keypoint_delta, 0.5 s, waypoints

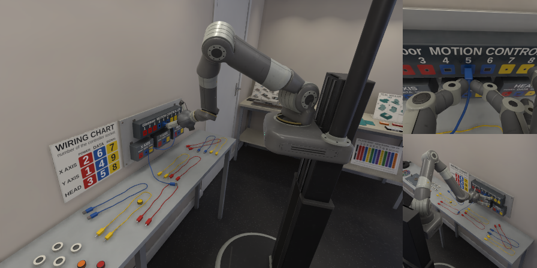R -150 458 1128, -75 47 47, 53 0 85, 0, tips 0 -14 175, 30 102 173, 0 10 177, -30 104 172. Base. Camera 1523, 2 41 91, 100 -6 0

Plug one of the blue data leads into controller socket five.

R499500501490500484512500518t500490501i500523484m500510502r500521485 B500500500
